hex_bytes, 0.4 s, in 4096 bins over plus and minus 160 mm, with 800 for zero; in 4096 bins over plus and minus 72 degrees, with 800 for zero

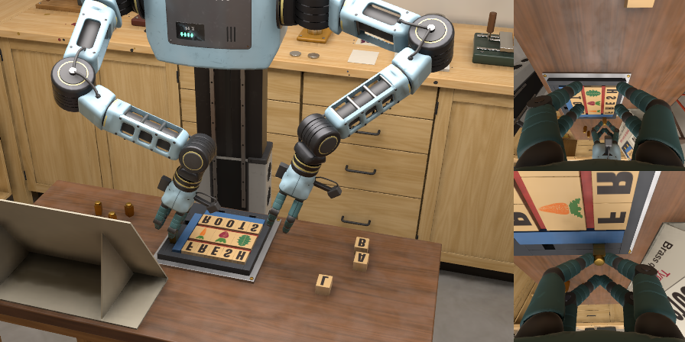R -201 927 1295, -36 93 9, -28 -1 -96, 9, tips 19 -13 130, 19 13 130, -19 6 130, -19 -4 130. L 59 862 1245, -31 95 8, -28 -1 -96, 45, tips 19 31 131, 19 -31 131, -19 -31 131, -19 31 131. Base. Camera 991, 0 51 86, 100 0 0

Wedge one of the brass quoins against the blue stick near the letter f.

83F7FB8AA800800800FFF80080080080080080080080080080080080080080080080080080097A800800800800800800800800800800800800800800800
